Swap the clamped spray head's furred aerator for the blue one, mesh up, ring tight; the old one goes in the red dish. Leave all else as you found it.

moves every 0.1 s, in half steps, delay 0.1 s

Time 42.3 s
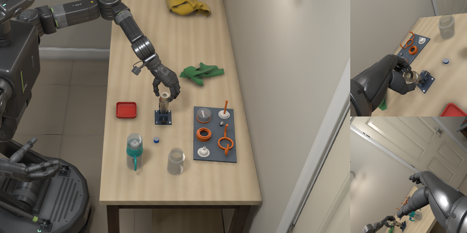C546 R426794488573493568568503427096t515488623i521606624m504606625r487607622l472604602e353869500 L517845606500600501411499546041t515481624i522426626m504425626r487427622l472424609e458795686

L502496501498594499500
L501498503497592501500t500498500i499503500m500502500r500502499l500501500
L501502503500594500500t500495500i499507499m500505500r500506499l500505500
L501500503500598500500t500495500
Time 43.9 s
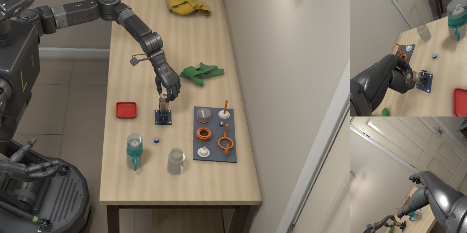C546 R426794488573493568568503427096t515488623i521606624m504606625r487607622l472604602e353869500 L517845606501600501422500562028t514475624i521431625m504432625r487437621l473435609e457798689

L500498500499398502500t504479494i499514496m500507498
L500498500498386499500e516470434
L501498503500378500500
L501498503500376500500
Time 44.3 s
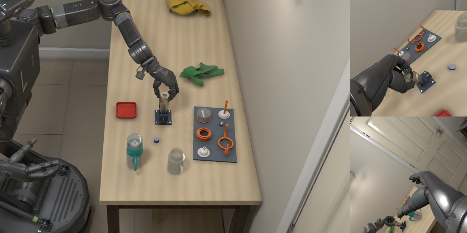C546 R426794488573493568568503427096t515488623i521606624m504606625r487607622l472604602e353869500 L517845606500600500400500494028t515475624i521432625m504432625r487437621l473435609e460792678

L499498502500376500500e515492382
L499498502500376500500t503480494i499513497
L499498502500402500500t502490498i499506499m500503499
L498498503502442501500t501500500i500499500m500499500
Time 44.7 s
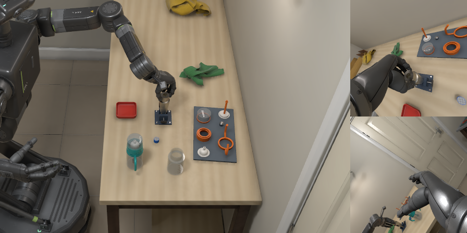C546 R426794488573493568568503427096t515488623i521606624m504606625r487607622l472604602e353869499 L518845606501600500434501425029t515475624i521431626m503432625r487437621l473435609e462793657

L498498503t500501500r500499500l500499500
L498498503499500502500t500502500i500499500m500499500r500498500l500498500
L499498502499536502500t500502500i500498500m500498500r500497500l500497500
L499498502499580502500t500503500i500497500m500497500r500496500l500496500e499486575
